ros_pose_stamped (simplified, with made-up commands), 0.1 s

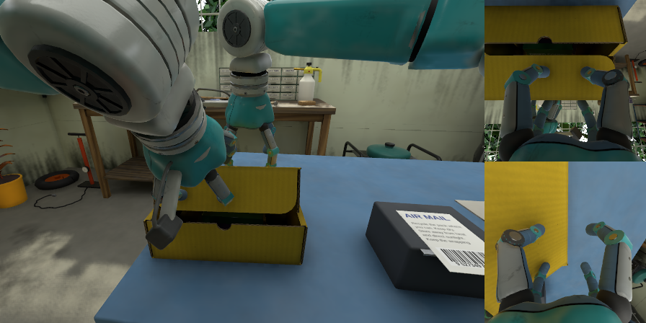R 560 -13 126, 21 -2 -98, 64 -75 15, 81, tips 0 -47 123, 47 0 123, 0 48 123, -47 0 123. L 447 55 141, 70 -4 -72, -46 74 -49, 65, tips 0 39 123, 39 0 124, 0 -39 123, -39 0 123. Base. Head 0 22. Camera 169 0 276, 93 0 -38, 0 -100 0
right_pose: {position: {x: 0.5598, y: -0.0131, z: 0.1257}, orientation: {x: 0.931, y: 0.350, z: 0.096, w: 0.045}}
right_gripper: {position: 0.0813}
right_thumb: {thumb_x: 0.0000, thumb_y: -0.0471, thumb_z: 0.1229}
right_index: {index_x: 0.0475, index_y: 0.0000, index_z: 0.1229}
right_middle: {middle_x: 0.0000, middle_y: 0.0476, middle_z: 0.1234}
right_ring: {ring_x: -0.0474, ring_y: 0.0000, ring_z: 0.1229}
left_pose: {position: {x: 0.4473, y: 0.0553, z: 0.1409}, orientation: {x: -0.329, y: 0.866, z: -0.154, w: 0.343}}
left_gripper: {position: 0.0646}
left_thumb: {thumb_x: 0.0000, thumb_y: 0.0389, thumb_z: 0.1228}
left_index: {index_x: 0.0391, index_y: 0.0000, index_z: 0.1235}
left_middle: {middle_x: 0.0000, middle_y: -0.0391, middle_z: 0.1233}
left_ring: {ring_x: -0.0385, ring_y: 0.0000, ring_z: 0.1230}
base: {forward: 0.0000, left: 0.0000, turn_left: 0.000}
head: {pan: 0.000, tilt: 0.386}

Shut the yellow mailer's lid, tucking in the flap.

right_pose: {position: {x: 0.5604, y: -0.0132, z: 0.1220}, orientation: {x: 0.931, y: 0.350, z: 0.096, w: 0.048}}
right_gripper: {position: 0.0844}
right_thumb: {thumb_x: 0.0000, thumb_y: -0.0500, thumb_z: 0.1229}
right_index: {index_x: 0.0478, index_y: 0.0000, index_z: 0.1229}
right_middle: {middle_x: 0.0000, middle_y: 0.0474, middle_z: 0.1229}
right_ring: {ring_x: -0.0481, ring_y: 0.0000, ring_z: 0.1227}
left_pose: {position: {x: 0.4532, y: 0.0554, z: 0.1349}, orientation: {x: -0.330, y: 0.865, z: -0.155, w: 0.346}}
left_gripper: {position: 0.0645}
left_thumb: {thumb_x: 0.0000, thumb_y: 0.0395, thumb_z: 0.1227}
left_index: {index_x: 0.0380, index_y: 0.0000, index_z: 0.1238}
left_middle: {middle_x: 0.0000, middle_y: -0.0384, middle_z: 0.1241}
left_ring: {ring_x: -0.0388, ring_y: 0.0000, ring_z: 0.1231}
